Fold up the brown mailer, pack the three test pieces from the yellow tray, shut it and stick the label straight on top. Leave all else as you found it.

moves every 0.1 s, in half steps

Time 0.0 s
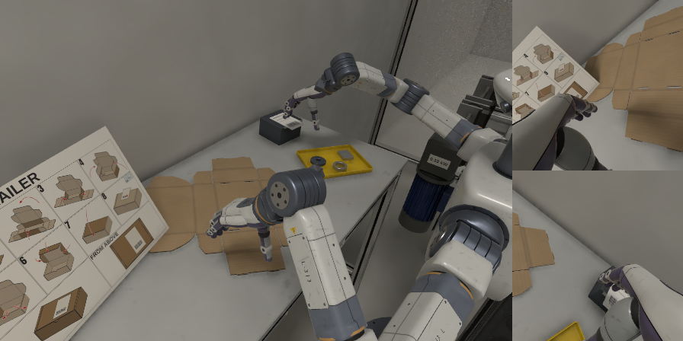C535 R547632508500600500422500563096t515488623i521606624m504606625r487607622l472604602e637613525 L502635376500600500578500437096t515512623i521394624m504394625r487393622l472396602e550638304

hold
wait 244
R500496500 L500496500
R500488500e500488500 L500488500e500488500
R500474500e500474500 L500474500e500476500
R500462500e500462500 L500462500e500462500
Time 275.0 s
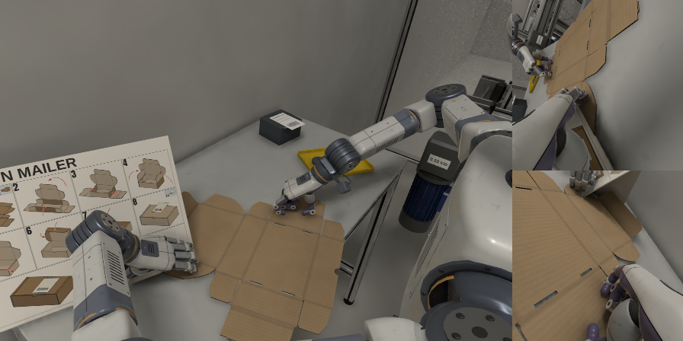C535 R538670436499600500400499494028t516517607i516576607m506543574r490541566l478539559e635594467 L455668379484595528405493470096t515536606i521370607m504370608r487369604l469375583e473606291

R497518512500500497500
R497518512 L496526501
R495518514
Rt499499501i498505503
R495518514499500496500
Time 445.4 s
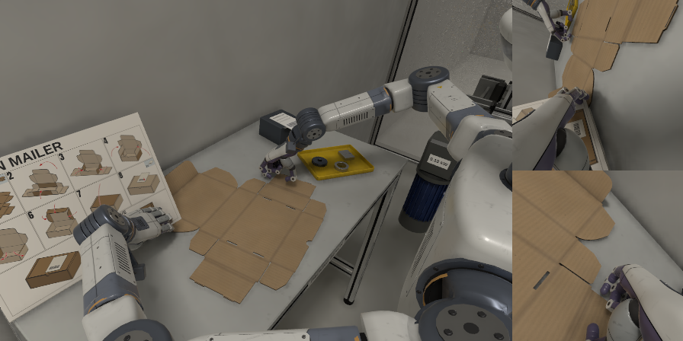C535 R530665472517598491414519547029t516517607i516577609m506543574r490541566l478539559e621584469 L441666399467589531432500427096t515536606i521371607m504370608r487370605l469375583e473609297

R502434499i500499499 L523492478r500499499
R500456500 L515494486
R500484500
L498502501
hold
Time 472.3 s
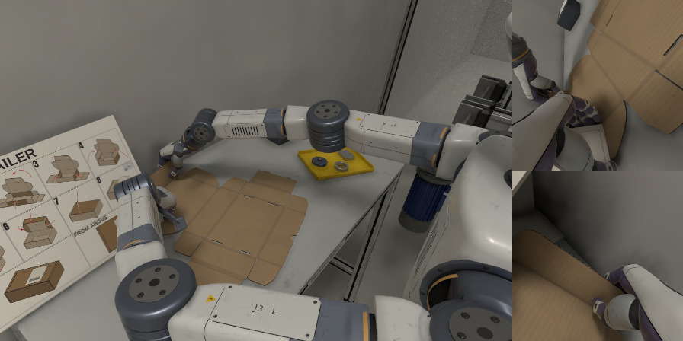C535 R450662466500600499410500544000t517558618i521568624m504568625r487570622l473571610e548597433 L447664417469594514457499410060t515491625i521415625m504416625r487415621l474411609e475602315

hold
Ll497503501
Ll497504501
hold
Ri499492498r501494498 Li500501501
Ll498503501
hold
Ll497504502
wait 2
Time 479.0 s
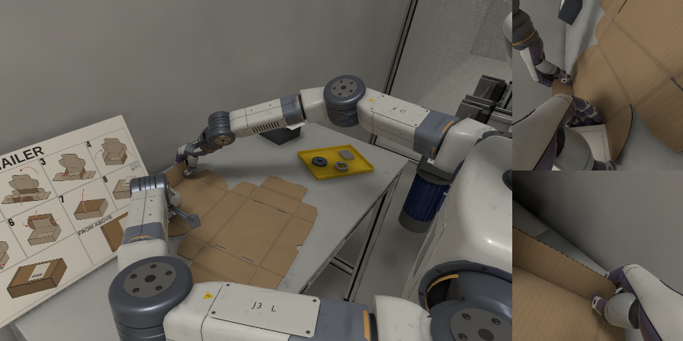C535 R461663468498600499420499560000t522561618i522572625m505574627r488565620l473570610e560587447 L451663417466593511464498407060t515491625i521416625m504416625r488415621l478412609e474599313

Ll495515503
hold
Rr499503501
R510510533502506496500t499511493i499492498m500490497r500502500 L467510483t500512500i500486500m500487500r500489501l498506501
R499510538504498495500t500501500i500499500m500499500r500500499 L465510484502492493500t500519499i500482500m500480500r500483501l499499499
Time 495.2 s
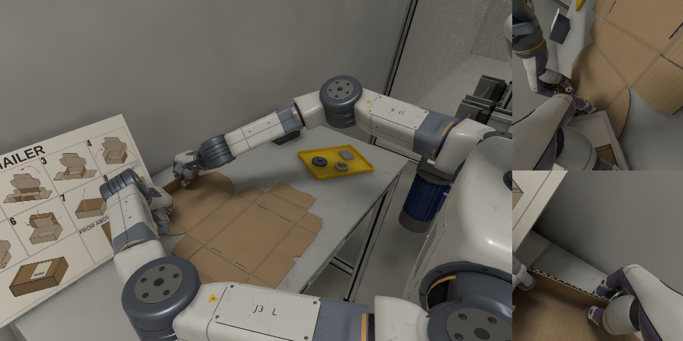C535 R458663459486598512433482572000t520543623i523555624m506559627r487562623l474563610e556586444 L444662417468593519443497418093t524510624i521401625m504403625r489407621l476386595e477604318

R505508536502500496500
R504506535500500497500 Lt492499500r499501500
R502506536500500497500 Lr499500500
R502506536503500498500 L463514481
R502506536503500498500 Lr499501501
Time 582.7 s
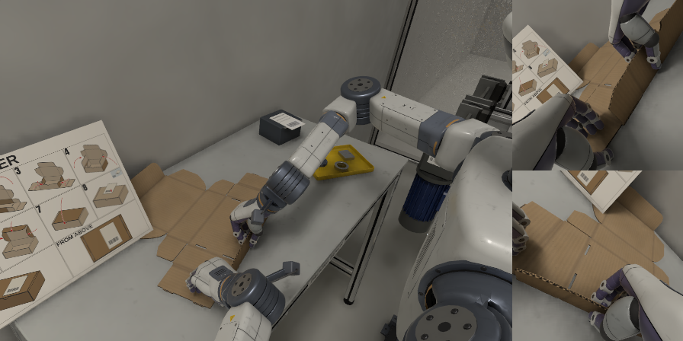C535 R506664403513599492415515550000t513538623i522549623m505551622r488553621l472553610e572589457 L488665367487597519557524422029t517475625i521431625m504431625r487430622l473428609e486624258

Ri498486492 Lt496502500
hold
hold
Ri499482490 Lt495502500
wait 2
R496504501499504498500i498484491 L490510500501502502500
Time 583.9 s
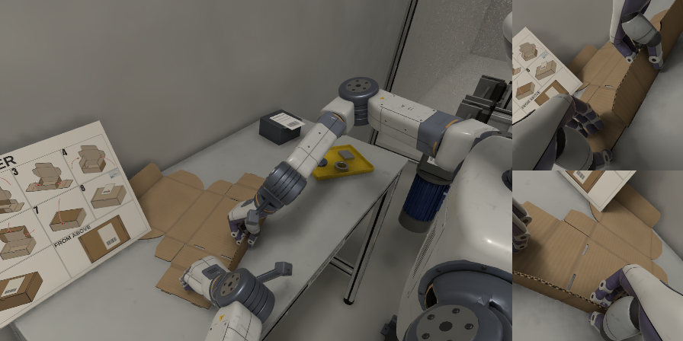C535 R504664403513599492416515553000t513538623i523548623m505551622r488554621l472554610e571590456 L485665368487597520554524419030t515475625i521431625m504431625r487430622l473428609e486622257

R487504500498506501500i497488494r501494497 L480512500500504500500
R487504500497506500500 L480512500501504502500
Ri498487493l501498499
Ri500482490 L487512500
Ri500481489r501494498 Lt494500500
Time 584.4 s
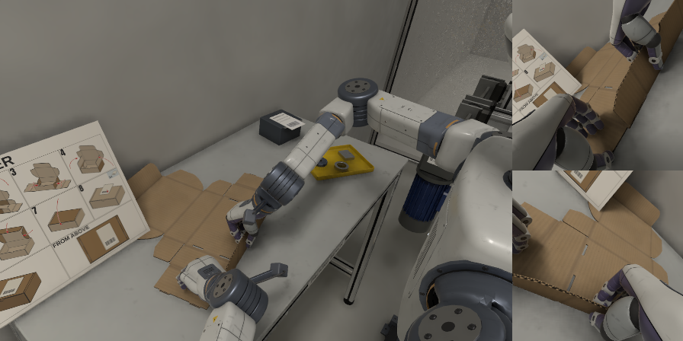C535 R503664402513599491417516554000t512537623i519548623m505551622r488554621l472555610e570590455 L484664368488597521553524418032t516478625i521431625m504431625r487430622l473428609e486620256

Lt494499500
Ri499484491m499494497l500499500
Ri498486492 Lt494498500
Lt494497499
Rm501496498 Lt493497499
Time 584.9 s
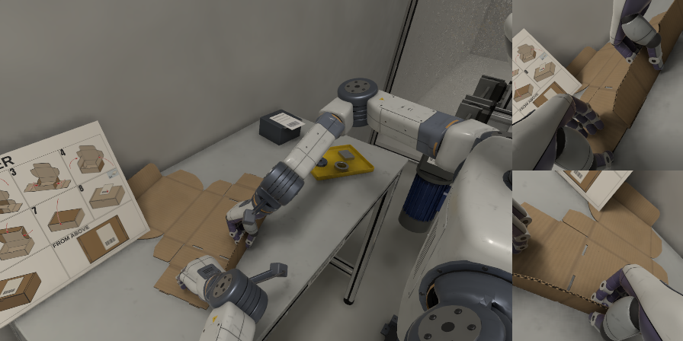C535 R503664402513599491418516554000t512537623i522548623m503552622r488554621l472555610e570590455 L484664368488597521553524418032t516478625i521431625m504431625r487430622l473428609e485620256

R494504502500502500500i498487493l501498499
Lt493496499
Ri498486492m500495497l500498499
Ri499484491m500494497l500499500 Lt493495499
hold
Rm500495498
Lt493495499
Lt493494499
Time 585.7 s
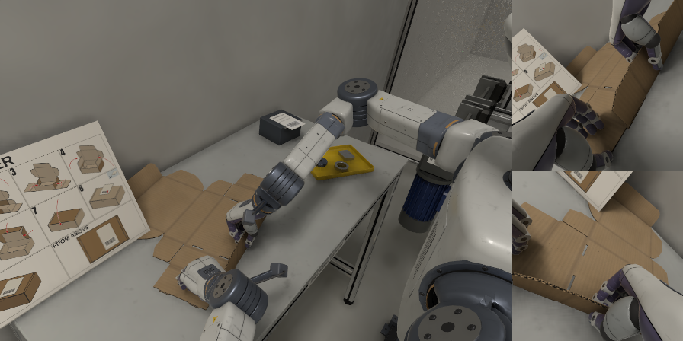C535 R503664402513599491418516554000t512538623i520548623m503552623r488554621l472555610e570590455 L484664368488597521553524418032t515477624i521431625m504431625r487430622l473428609e485620256

hold
hold
R494504505 L485512504t494494499
R493504508500504500500 L482512506
R492504509 L480514507t494493499
R490504510500506500500i499483490m501496498l499498499 L479514508
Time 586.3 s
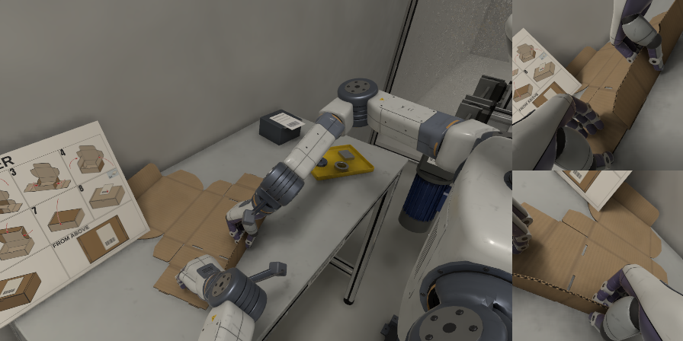C535 R503664402513599491418515555000t512537623i520548623m503552623r488554621l472555610e569590455 L483664368489597521553524418034t515479625i521431625m504431625r487430622l473428609e485620256

R488504511 L476516508t493490498
R487504512 L474516509t493488497
R487504512500504500500i498486492m501495498 L474516509t493486497
R485504514500506500500 L474518509t492484497
Ri498487493r500494497l499498500 L476518508t492481496
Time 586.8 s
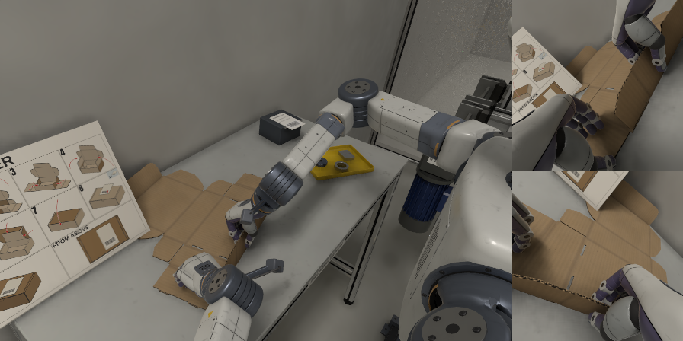C535 R503664403513599491419516556000t513537623i522547623m505551623r488554621l472556610e569591455 L482664369489597520553523418039t517484625i521431625m504431625r487430622l473428609e485620258

Ri498489494m500495497 L478518507501500504500t492479496
L478518507t492477495
Ri499485491l499497499 Lt491475495
Ri501480488m500495498 Lt491474494
Ri501481489 Lt491472493
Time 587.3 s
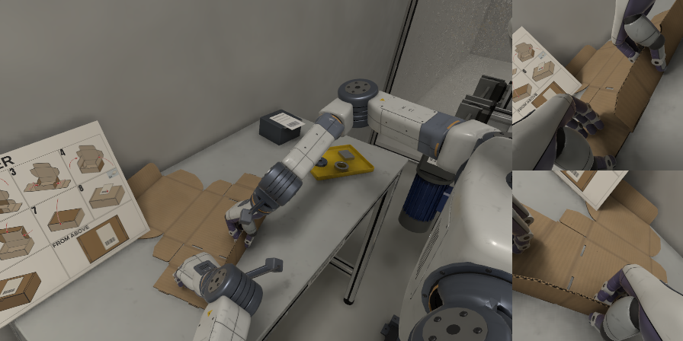C535 R503664403513599491419516557000t512537623i520547622m504551622r487554621l472556610e569591454 L482664369489597520553522418038t517484625i521431625m504431625r487430622l473428609e484620258

R490504513i499485492m500496498 L479516506t491471493
Ri499487493 L482516503t491470492
R491504512 L486514501t491469492
R492504509 L487512500t492469491
Ri499485492 Lt492470491
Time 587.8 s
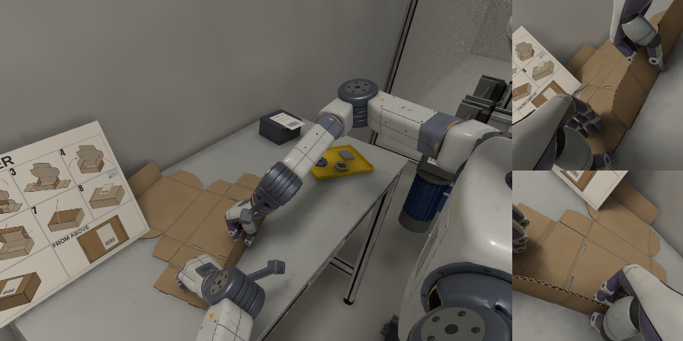C535 R503664403513599490419516557000t512537623i520547623m504551623r487554621l472556610e569591455 L483664368489597520553522418032t515478625i521431625m504431625r487430622l473428609e485621257

Ri499485491 L482510506t493471491
hold
Ri499486492
Lt494472491
hold
hold
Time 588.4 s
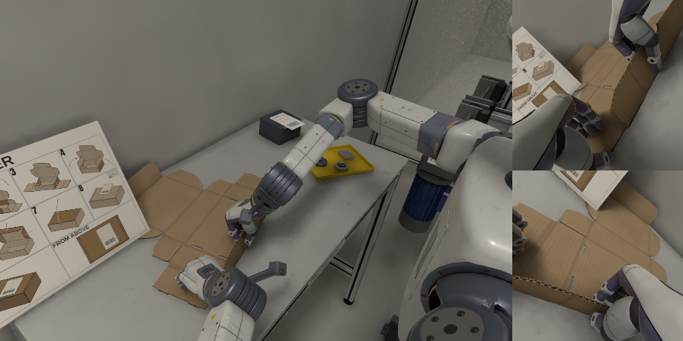C535 R503664403513599491419516557000t512537623i520547623m504551623r487554621l472556610e569591455 L483665368489597520553523418031t515476624i521431625m504431625r487430622l473428609e485621257

Ri499485491l499498500
hold
Lt495472491
Ri498487493
hold
hold
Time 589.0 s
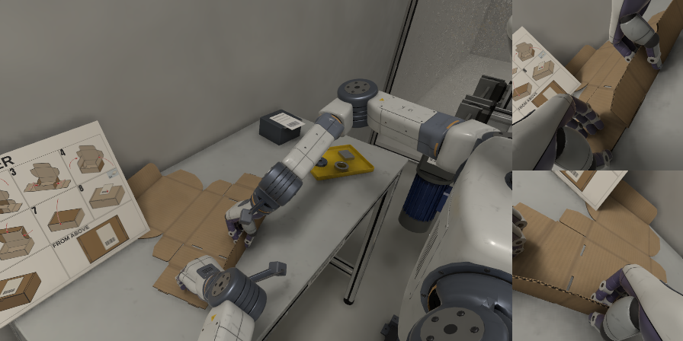C535 R503664403513599491419516557000t512537623i522547623m504551623r487554621l472556610e569591455 L483665368489597520553523418030t515476624i521431625m504431625r487430622l473428609e485621257

Ri497490494
hold
Ri496493496
Ri495498499 Lt496473491
Ri496493497
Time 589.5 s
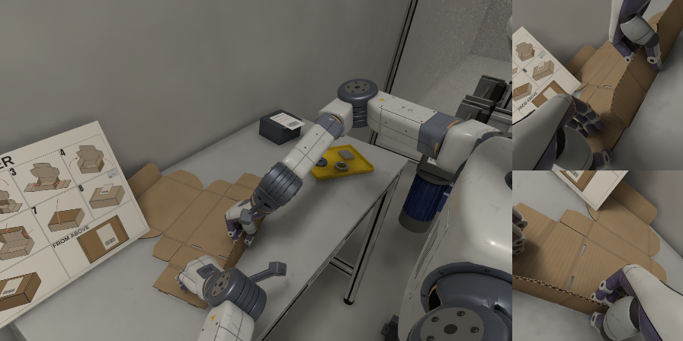C535 R503664403513599491419516557000t512537623i521548623m504552623r487554621l471556610e569591455 L483665368489597520553523418030t515476624i521431625m504431625r487430622l473428609e485621257

Ri498485492
hold
Ri498486492
R493504510 Lt496474491
Lt496474492
Ri498487493 Lt496475492
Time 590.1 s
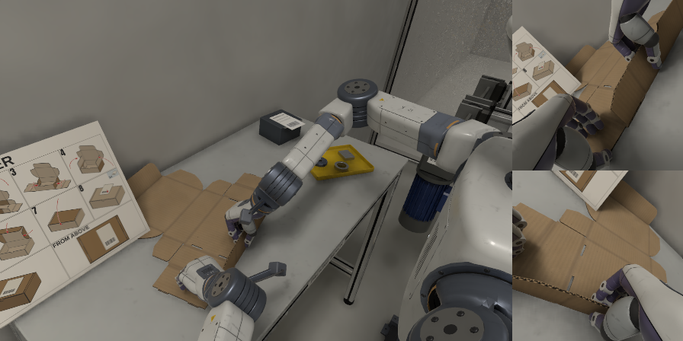C535 R503664403512599491419516557000t512537623i521547623m504552623r487554621l471556610e569591455 L483665368489597520553523418029t515475624i521431625m504431625r487430622l473428609e485621257

hold
hold
hold
Lt496476493
hold
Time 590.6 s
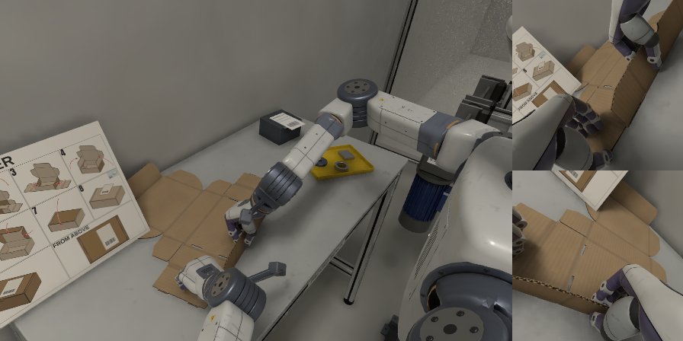C535 R503664403512599491419515557000t512537623i521547623m504552623r487554621l471556610e569591455 L483665368489597520553523418030t515476624i521431625m504431625r487430622l473428609e485621257

Ri498486492
hold
Lt496477493
Ri498487493
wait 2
Ri499485491 Lt496477494
hold
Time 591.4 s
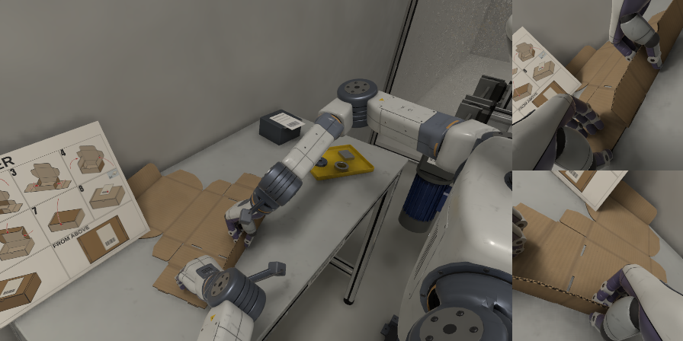C535 R502664403512599491419515557000t511537623i520547623m504552623r487554621l471556610e569591455 L483665368489597520553523418030t515476625i521431625m504431625r487430622l473428609e485621257

Lt496478494
hold
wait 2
Lt496479494
hold
hold
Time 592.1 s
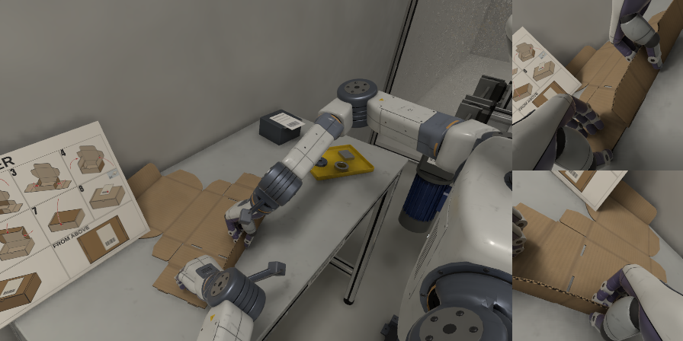C535 R502664403512599491419515557000t511537623i520547622m504552623r487554621l471556610e569591455 L483665368489597520553523418030t516476625i521431625m504431625r487430622l473428609e485621257

hold
hold
Lt496480494
hold
hold
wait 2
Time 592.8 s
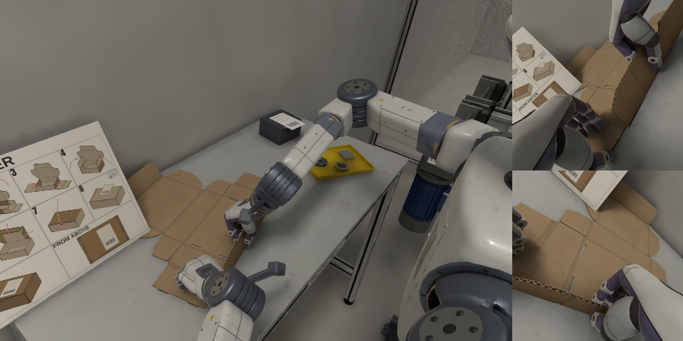C535 R502664403512599491419515557000t511537623i520547622m504552623r487554621l471556610e569591455 L483665368489597520553523418030t516476625i521431625m504431625r487430622l473428609e485621257

Lt495481495
hold
hold
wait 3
Lt495482495
hold
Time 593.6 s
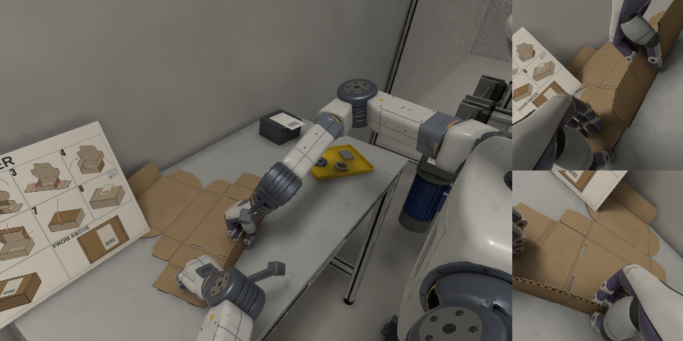C535 R502664403512599491419515557000t511537623i520547622m504552623r487554621l471556610e569591455 L483665368489597520553523418030t516476625i521431625m504431625r487430622l473428609e485621257

hold
hold
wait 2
Lt495483495
hold
hold
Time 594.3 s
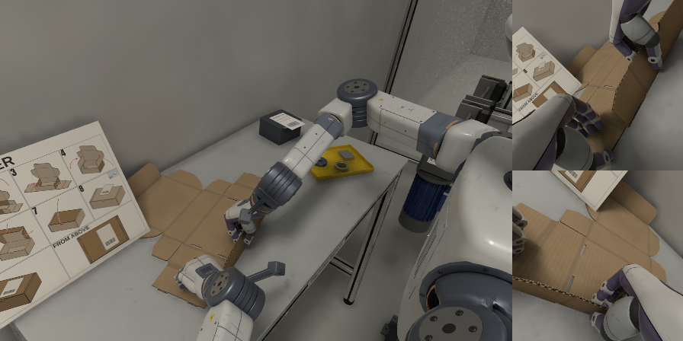C535 R502664403512599491419515557000t511537623i520547622m504552623r487554621l471556610e569591455 L483665368489597520553523418030t516476624i521431625m504431625r487430622l473428609e485621257

hold
hold
Lt495483496
hold
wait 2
Lt495484496
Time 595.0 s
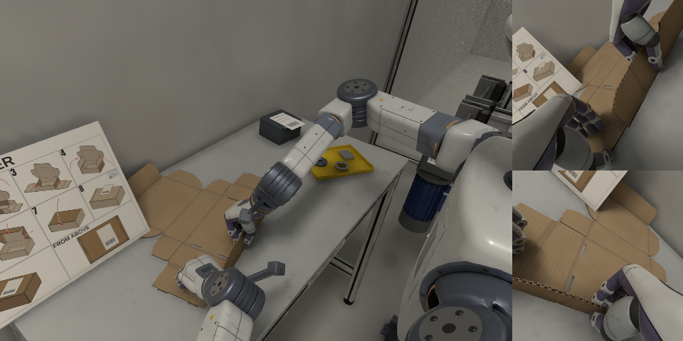C535 R502664403512599491419515557000t511537623i520547622m504552623r487554621l471556610e569591455 L483665368489597520553523418030t516476625i521431625m504431625r487430622l473428609e485621257

hold
Rt510537479i499486492m501495497
hold
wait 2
Rm500494497
hold
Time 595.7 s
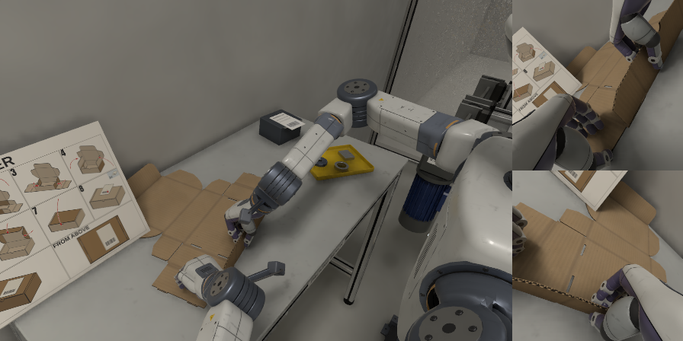C535 R502664403512599491419515557000t512537623i521547622m504552622r487554621l471556610e569591455 L483665368489597520553523418030t516476625i521431625m504431625r487430622l473428609e485621257

hold
hold
Lt495485496
hold
hold
hold
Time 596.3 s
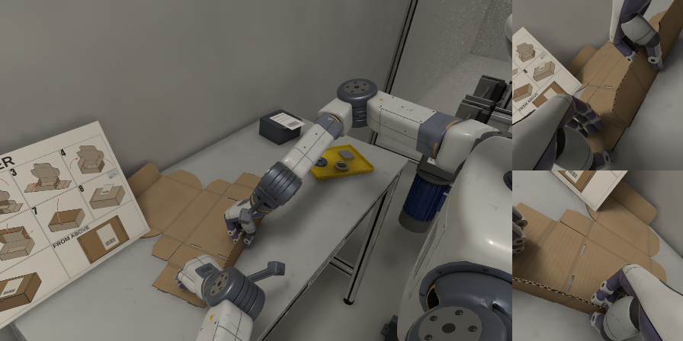C535 R502664403512599491419515557000t512537623i521547622m504552622r487554621l471556610e569591455 L483665368489597520553523418030t516476625i521431625m504431625r487430622l473428609e485621257

hold
R494504509 L485508506
R494504509500504500500e500496500 L483508508
R493504510500506500500e496492498 L480508510
R493504510e499496498 L480510510e496498505
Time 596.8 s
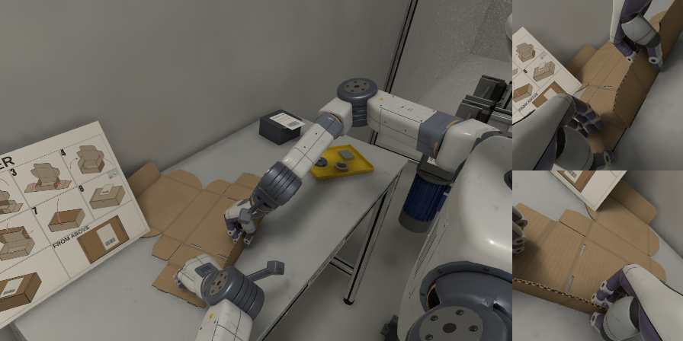C535 R502664403512599491420515558000t512537623i521547622m504552622r487554621l471556610e569590454 L482664369489597520553523418032t516477625i521431625m504431625r487430622l473428609e485621257

R493504510i499487493m501495498 L480510510
hold
hold
Ri499485492m500494497l499497499 Lt494481496
hold
